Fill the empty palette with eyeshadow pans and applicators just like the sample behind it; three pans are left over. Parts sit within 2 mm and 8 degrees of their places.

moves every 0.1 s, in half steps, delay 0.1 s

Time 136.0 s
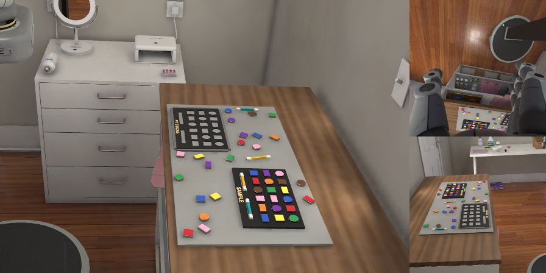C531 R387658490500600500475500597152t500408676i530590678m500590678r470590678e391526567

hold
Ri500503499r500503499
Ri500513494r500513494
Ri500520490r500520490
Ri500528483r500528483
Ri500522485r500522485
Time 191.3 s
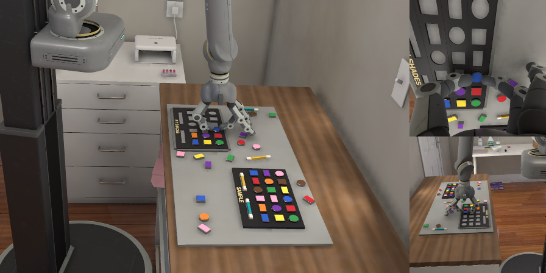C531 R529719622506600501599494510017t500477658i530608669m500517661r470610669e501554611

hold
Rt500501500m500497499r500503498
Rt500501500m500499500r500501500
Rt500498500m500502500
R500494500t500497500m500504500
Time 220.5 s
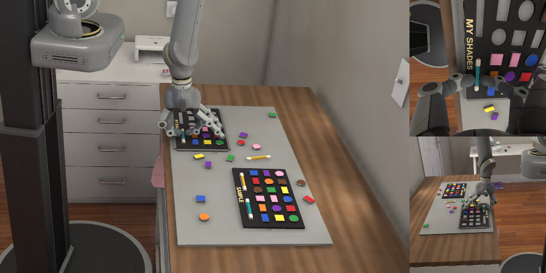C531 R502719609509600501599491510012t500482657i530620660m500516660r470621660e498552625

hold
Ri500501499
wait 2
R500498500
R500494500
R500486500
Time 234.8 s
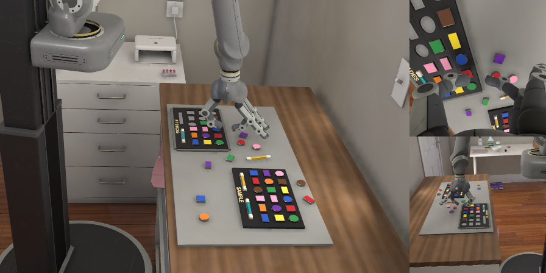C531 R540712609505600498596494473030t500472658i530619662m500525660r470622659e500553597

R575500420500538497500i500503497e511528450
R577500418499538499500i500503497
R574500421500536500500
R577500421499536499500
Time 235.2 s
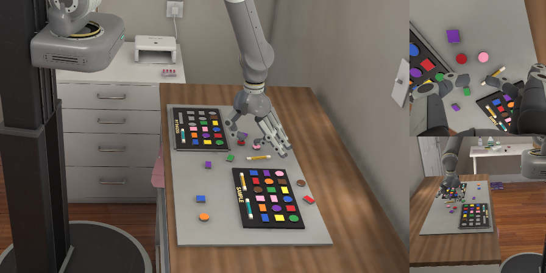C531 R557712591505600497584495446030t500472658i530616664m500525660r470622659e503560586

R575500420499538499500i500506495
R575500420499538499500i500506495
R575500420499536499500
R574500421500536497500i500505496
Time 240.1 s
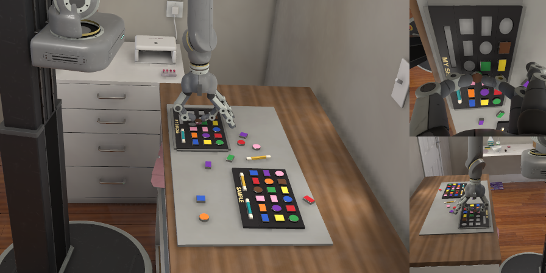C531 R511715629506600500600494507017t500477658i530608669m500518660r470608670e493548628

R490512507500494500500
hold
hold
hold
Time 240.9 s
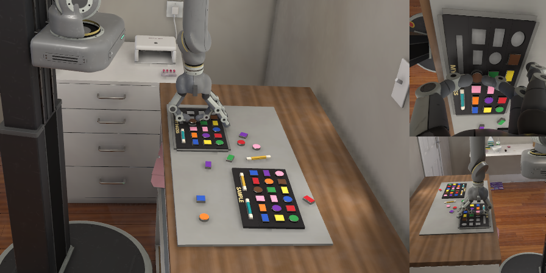C531 R509717631506600500599494510017t500477658i530608669m500518660r470608670e493549631

R501510501i500504497r500504497
R500508500t500501499i500505497r500505497
Ri500505497m500498499r500505497
Ri500504497r500505497
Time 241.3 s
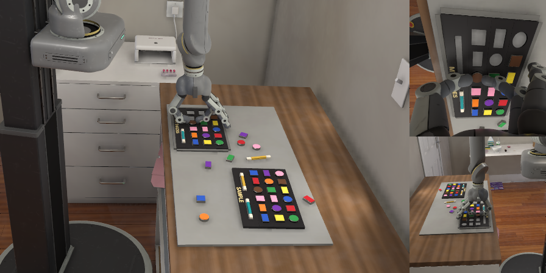C531 R509719631506600500599494510017t500477658i530613666m500518660r470612666e494551632

R500500500t500501500i500503498
Ri500503498r500503498
Ri500502499
Ri500498501m500499500r500499500
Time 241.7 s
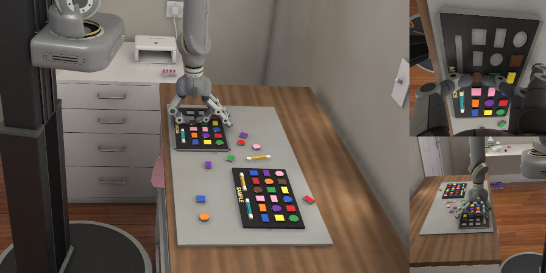C531 R509719631506600500599494510017t500477658i530618663m500518660r470617663e494551632

R500502500t500499500i500498501m500501500r500498501
R500500500t500498500i500498501m500503500r500499501
R500494500t500497500m500503500
R500486500t500498499i500502499m500504500r500502499
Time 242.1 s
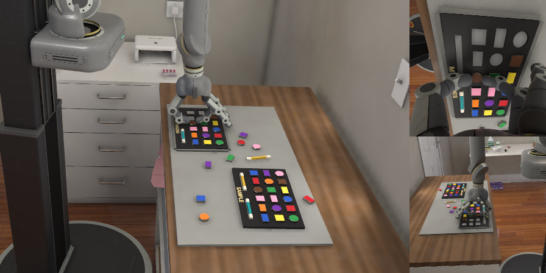C531 R509718631506600500599494510021t500476658i530615665m500520660r470616664e494551632

R500480497t500498499i500506496m500504500r500505496
R502478477t500498500i500507494m500504500r500506495
R504478455t500498500i500506495r500506495
R505484425501500499500r500504496
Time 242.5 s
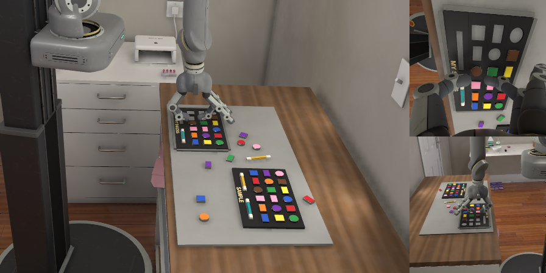C531 R510714626506600500599494510027t500474658i530619662m500524660r470622660e493547626

R507490405
R508496398i500503497r500501499
R508500395r500505496
R508500398r500505496
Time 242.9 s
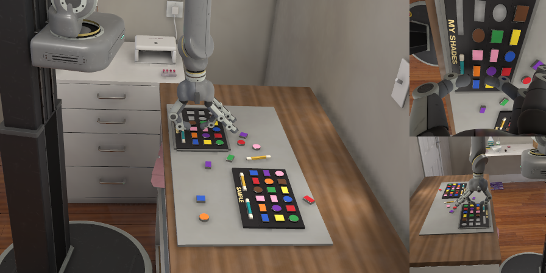C531 R511713604507600501599493510028t500473658i530622659m500525660r470622660e494545606

R508500398i500504497
R510500402499500499500
R507500408i500503497
R507500411
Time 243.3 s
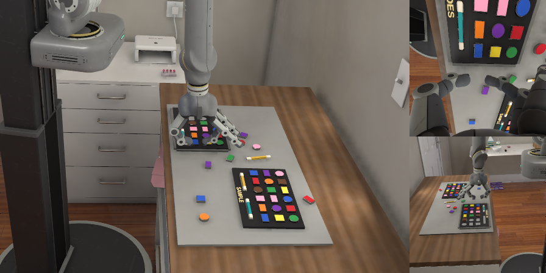C531 R513713583507600501599493511029t500473658i530625657m500525660r470623658e492546584

R507500411501502499500
R508498406
R508498401e452512405
R508500398499500499500e451516412
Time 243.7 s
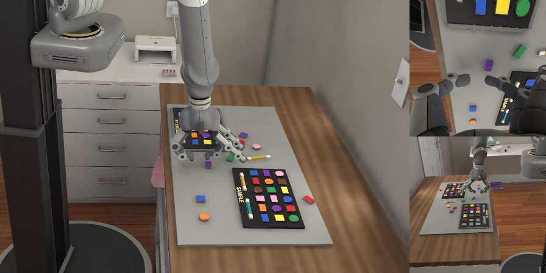C531 R515712562507600501599492510029t500473658i530625657m500525660r470623658e482549561

R508500398e443522411
R508500395500500497500
R508500398
R508500398
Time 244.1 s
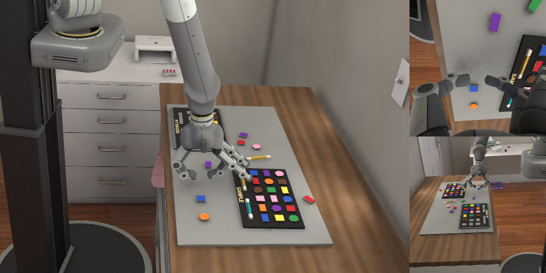C531 R517712539508600501599491510029t500473658i530625657m500525660r470623658e469554542

R508500398
R508502404
R507506416
R506510435
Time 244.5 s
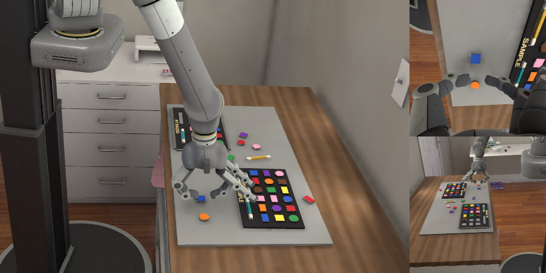C531 R519713519509600501599491510029t500473658i530625657m500525660r470623658e460562531

R504508457
R502506477
R501502490499500499500
hold
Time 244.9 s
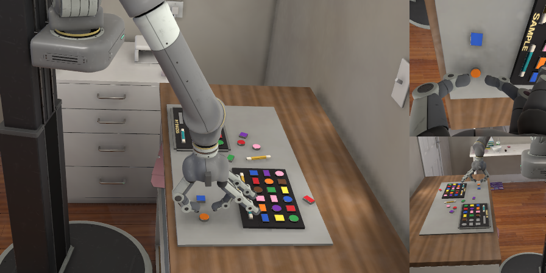C531 R520715512509600501599491510029t500473658i530625657m500525660r470623658e459565528

hold
R499512501
R497524500
R497524500
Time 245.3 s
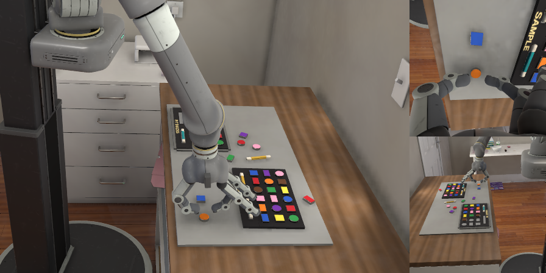C531 R520717512509600501599491510029t500473658i530625657m500525660r470623658e460567527

R500516500t500504500m500496500
R501510501t500505500m500495500
Rm500495500
Rt500504500m500495500
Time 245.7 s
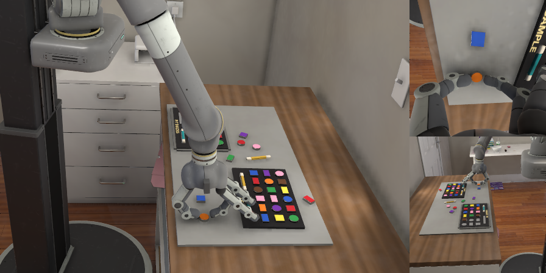C531 R520720512509600501599491510021t500477658i530625657m500520660r470623658e461568527

Rm500495500
Rt500503500m500495500
Rt500499500m500498499
Rt500500499i500495505m500496498r500498501
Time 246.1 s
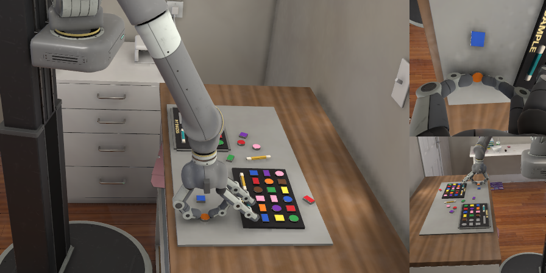C531 R520719512509600501599491510017t500478658i530625657m500518661r470623658e461568527

Ri500493506r500496503
R500498500t500503499i500493506m500496498r500495504
R500488500i500493505r500498502
R499480504i500493505
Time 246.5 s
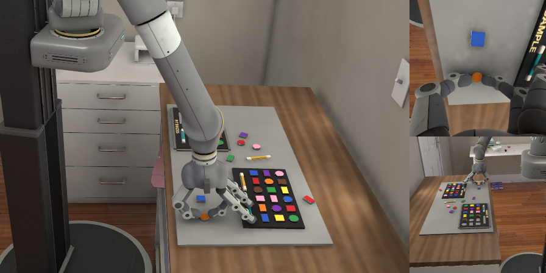C531 R520719512509600501599491510017t500477658i530617663m500517660r470614666e461568527

R499478521i500494505r500501499
R500478544i500493504e502472518
R499482574i500496502
R499488595i500500499r500498502
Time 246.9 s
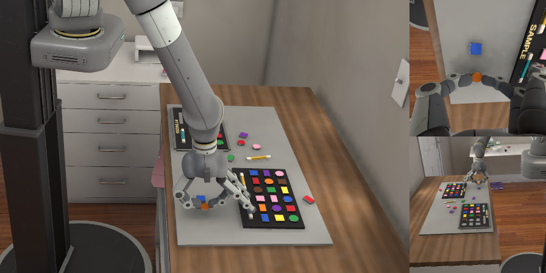C531 R519714521509600501599490510017t500477658i530609669m500517660r470615665e462561532

R499494603i500499500r500497502
R499498603
R500500602
R500500602t500503498i500499501r500498501
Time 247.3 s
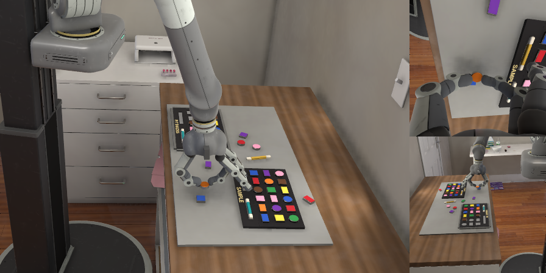C531 R519713544510600501599490510017t500477658i530608669m500517660r470612667e474554546

R499500603
R498500602r500497502
R498500602
R499500603
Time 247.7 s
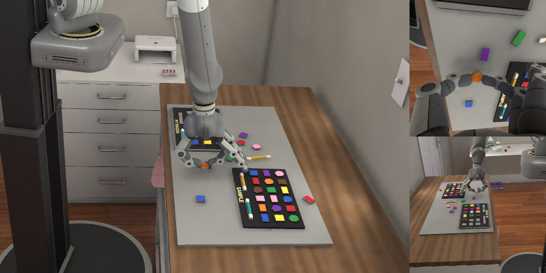C531 R519713567509600501599491510017t500477658i530608669m500518660r470609669e487549567

R500500602
R499500603
R498500602
R499500603
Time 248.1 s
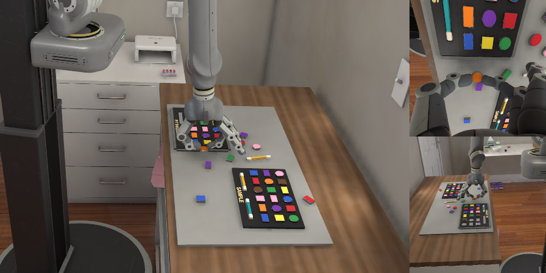C531 R518713586509600501599491510017t500477658i530608669m500518660r470609669e493548585

R499500603
R500500602
R499500600
R498500602
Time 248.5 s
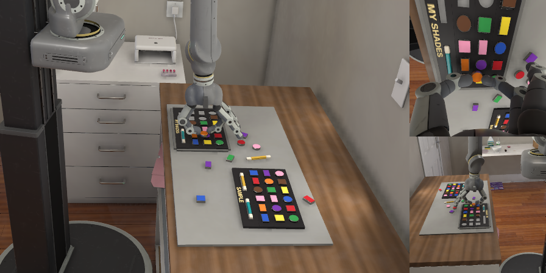C531 R518713609509600501599491510017t500477658i530608669m500518660r470609669e496547607

R499500603
R499500600
R499504589
R499508574
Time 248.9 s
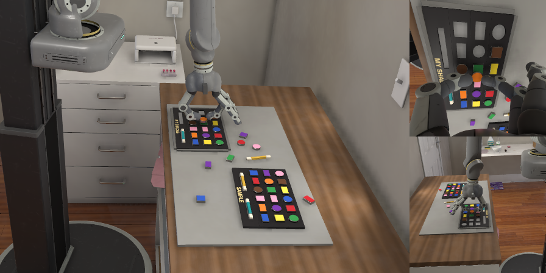C531 R517714633509600500599491510017t500477658i530608669m500518660r470609669e492548629

R500514552
R501516531
R499510513501500499500
hold
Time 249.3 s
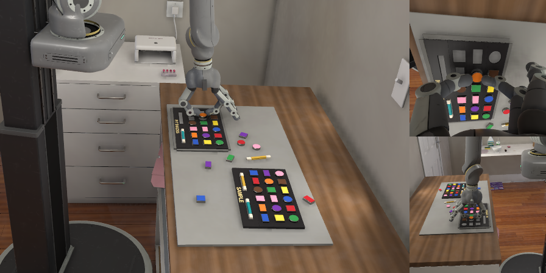C531 R517717642509600501599491510017t500477658i530608669m500518660r470609669e492551636

hold
hold
R501504499
R500508500
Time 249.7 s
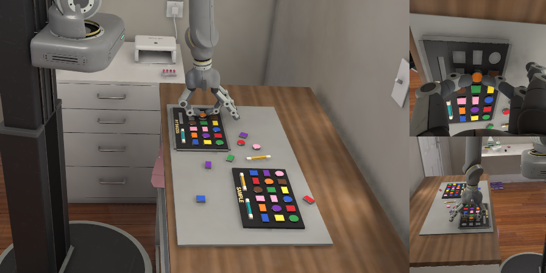C531 R517717641510600501599490510017t500477658i530608669m500518660r470609669e492551636

R500508500
R500508500
hold
hold
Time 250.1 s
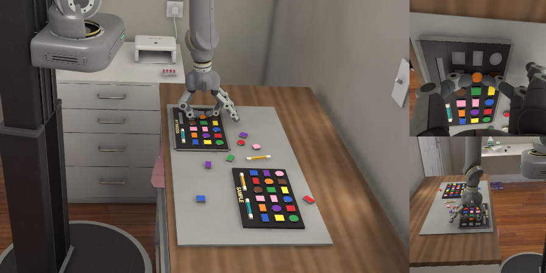C531 R517719641510600501599490510017t500478658i530608669m500518660r470609669e493552637

hold
R500500500t500502499m500497499
Rt500501500m500499500
R500498500t500499500m500501500
R500494500t500497500m500502500
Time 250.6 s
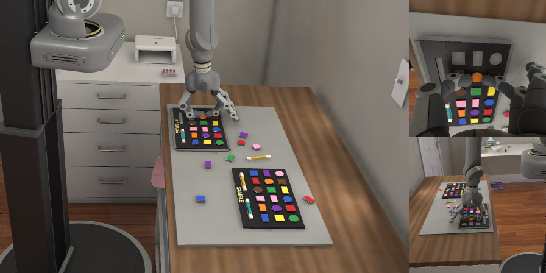C531 R517718641510600501599490510017t500478658i530608669m500518661r470609669e493552637

R500486500t500496500m500504500
R501480496t500499500i500508495r500507495
R514478480500496500500i500512492r500511492
R530480459499492501500i500513491r500513490
